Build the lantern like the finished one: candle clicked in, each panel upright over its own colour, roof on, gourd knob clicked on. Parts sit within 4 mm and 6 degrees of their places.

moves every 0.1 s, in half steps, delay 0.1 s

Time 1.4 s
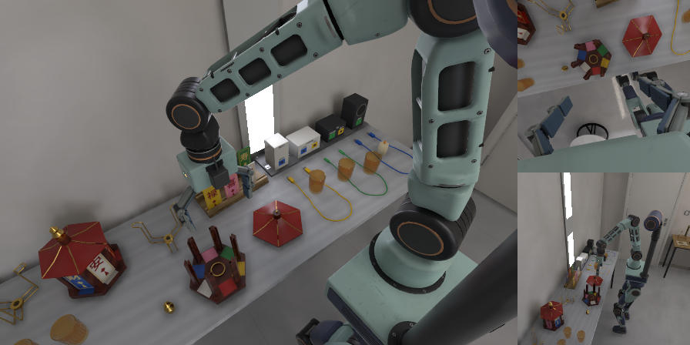C546 R471631345500600499582500558138e550522333

hold
B505500497
B518500490
B530499483
B535498481
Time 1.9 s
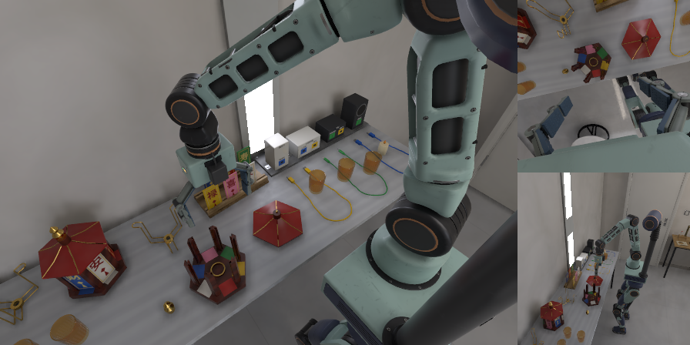C546 R469631350500600500583500556138e548522336

B526499486
hold
hold
hold
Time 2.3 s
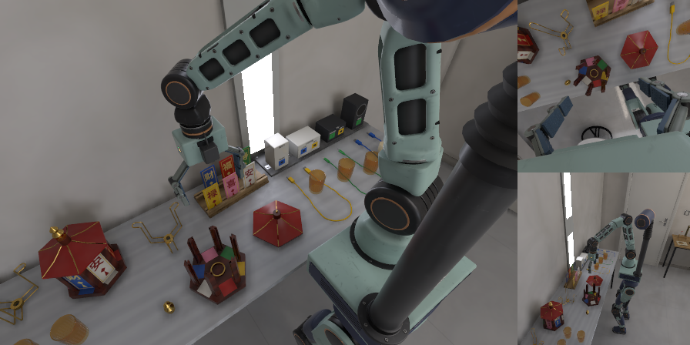C546 R465631362500600499585500553138e543522346

hold
hold
hold
R515500510500500500460
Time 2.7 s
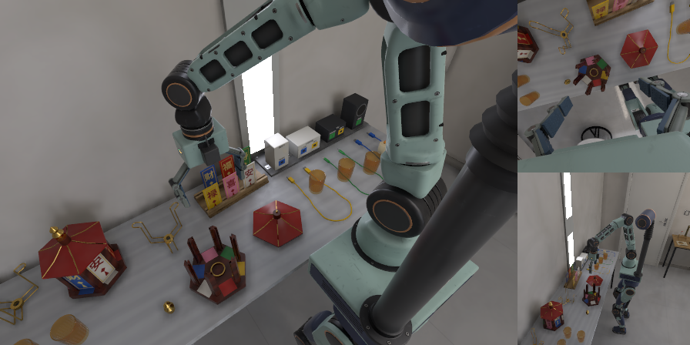C546 R466631361500600499585500553138e543522345

R534500526500500500460
R560500545500500500460
R578500559500498500460
R585500562500498500460
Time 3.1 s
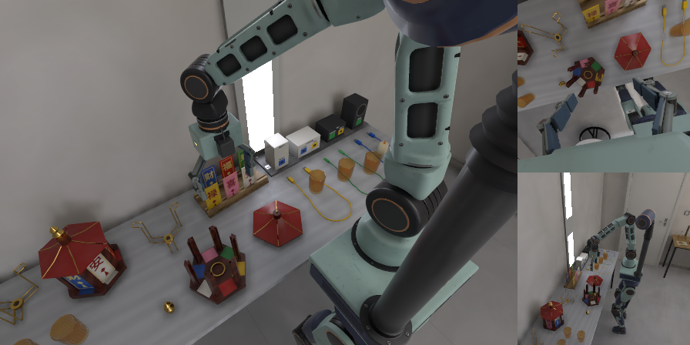C546 R475631368500600499584501554113e548521343

R589500564501500498460
R588500566501500498500
R588500566
R588500566
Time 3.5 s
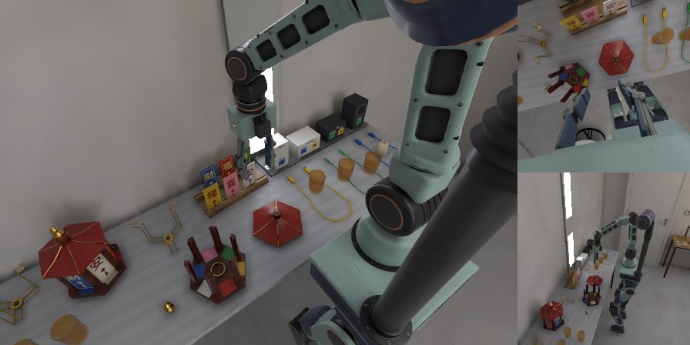C546 R494631383499600499584501554067e556519337

R588500566
R588500566501498498500
R588500566
R588500566
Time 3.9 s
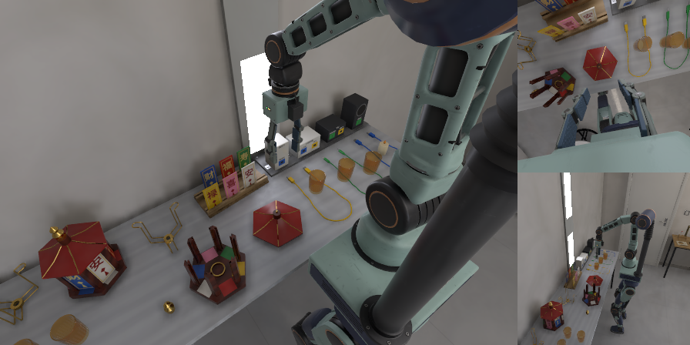C546 R513631397499600499583501555067e560519335

R588500566
R588500566501498498500
R588500566
R588500566
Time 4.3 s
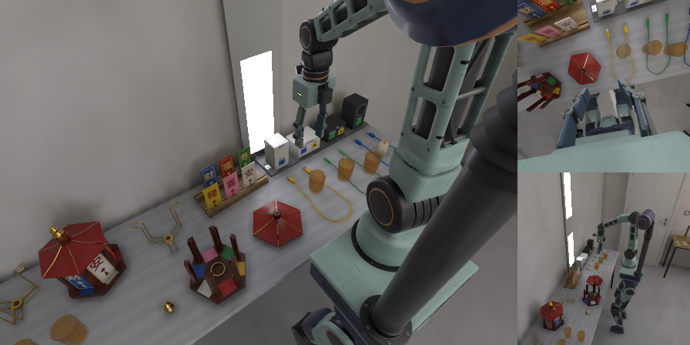C546 R533631412499600499583501556066e561519338

R587500568
R589500569
R588500566501498498500
R588498566
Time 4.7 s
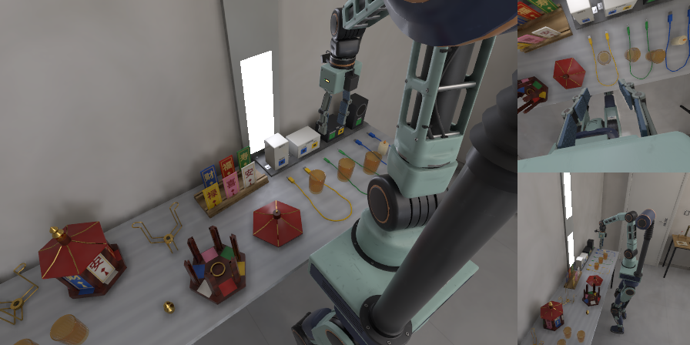C546 R552631426499600499583501556067e561520347

R586500565
R586500565
R586500565
R587500568e529524559
